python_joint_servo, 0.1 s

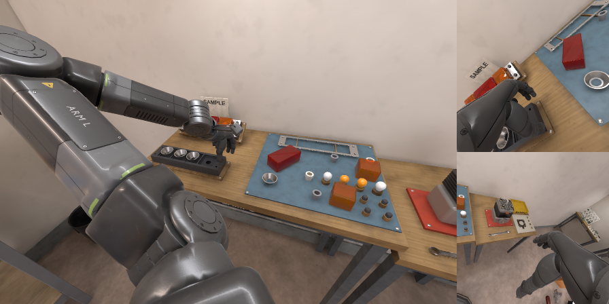R joints 122 26 -71 102 -95 107 -106, 431 -57 337, 0 0 -100, 100 0 0, 96, tips 15 -12 123, 21 106 124, 4 106 125, -13 107 122, -28 104 102. L joints 47 139 -72 130 69 -32 65, 212 575 78, 0 -1 -100, -71 -70 1, 60, tips 15 -10 125, 24 -84 126, 6 -85 125, -10 -40 66, -21 -39 59. Torso joints 247. Base. Head 69 36. Camera 63 84 484, 25 76 -60, 93 -36 -8
right.servo_j([2.135, 0.446, -1.234, 1.776, -1.664, 1.862, -1.850])
right.gripper.move(0.096)
right.move_thumb(0.015, -0.012, 0.123)
right.move_index(0.021, 0.106, 0.124)
right.move_middle(0.004, 0.106, 0.125)
right.move_ring(-0.013, 0.107, 0.122)
right.move_little(-0.028, 0.104, 0.102)
left.servo_j([0.820, 2.428, -1.261, 2.262, 1.197, -0.552, 1.142])
left.gripper.move(0.060)
left.move_thumb(0.015, -0.010, 0.125)
left.move_index(0.024, -0.084, 0.126)
left.move_middle(0.006, -0.085, 0.125)
left.move_ring(-0.010, -0.040, 0.066)
left.move_little(-0.021, -0.039, 0.059)
torso.move(0.247)
base.move(0.000, 0.000, 0.000)
head.move(1.201, 0.621)

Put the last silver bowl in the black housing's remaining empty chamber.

right.servo_j([2.134, 0.446, -1.233, 1.776, -1.664, 1.862, -1.851])
left.servo_j([0.811, 2.273, -1.092, 2.349, 1.057, -0.860, 1.484])
left.move_thumb(0.015, -0.009, 0.125)
left.move_index(0.024, -0.083, 0.126)
left.move_little(-0.021, -0.040, 0.059)
